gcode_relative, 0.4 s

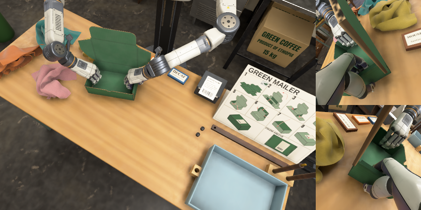R 548 -344 17, -7 1 -100, 5 100 1, 6, tips 15 41 123, 20 61 125, 4 63 124, -13 62 121, -27 66 109. L 559 -121 29, -3 0 -100, 6 100 0, 26, tips 15 -30 123, 20 -71 125, 4 -72 125, -13 -71 121, -28 -68 109. Base. Camera 1080 -24 884, -43 2 -90, -10 99 7

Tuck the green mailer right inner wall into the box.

T1 G91 G1 X0.0 Y0.0 Z0.0 A0.0 B0.0 C0.0 S0.0
T1 M100 (index) 0.1 1.5 0.2
T2 G91 G1 X0.0 Y0.0 Z0.0 A0.0 B0.0 C0.0 S23.6
T2 M100 (thumb) 0.0 -5.0 0.6
T2 M100 (index) -0.2 -1.3 0.9
T2 M100 (middle) -0.1 -1.2 1.0
T2 M100 (ring) -0.1 -0.6 1.1
T2 M100 (little) 0.0 -2.9 0.4
